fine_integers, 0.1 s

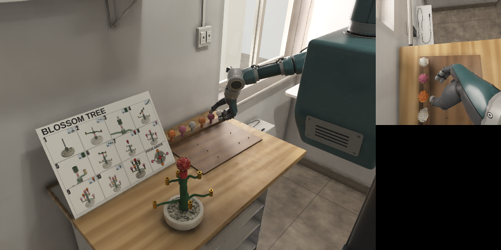R 620 -281 98, 61 36 -70, -32 -70 -64, 44, tips 15 17 124, 24 76 125, 6 76 125, -10 40 66, -21 39 60. Camera -97 619 703, 61 -61 -50, -70 -71 1
61984,-28109,9787,-23652,7163,-7035,4387,1495,1736,12435,2421,7640,12510,617,7605,12501,-985,4037,6611,-2091,3883,5958

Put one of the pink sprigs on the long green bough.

63571,-31075,8737,-22992,8406,-7880,4411,1503,1683,12414,2424,7645,12507,620,7638,12527,-988,4024,6648,-2147,3892,5943
